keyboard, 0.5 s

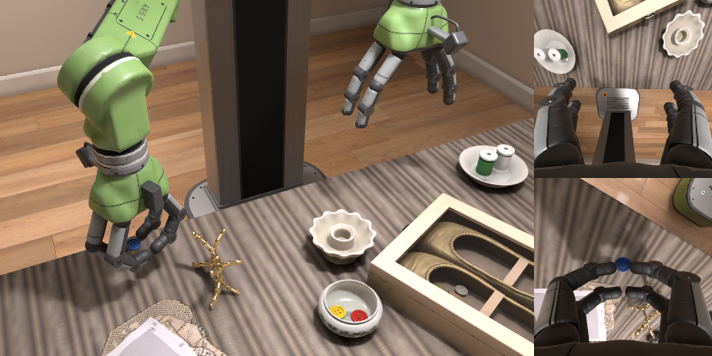R -165 519 491, 0 100 -1, 62 0 79, 16, tips 18 -15 131, 18 16 130, -18 10 127, -18 -10 127. L 190 395 669, 0 100 0, -91 0 -41, 126, tips 18 74 147, 18 -74 147, -18 -74 147, -18 74 147. Camera 562, 0 63 78, 100 0 0

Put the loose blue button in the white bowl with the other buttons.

R> d68 r58 s24 k5 e15 l5 x15 thumb 0 1 0 index 0 -1 0
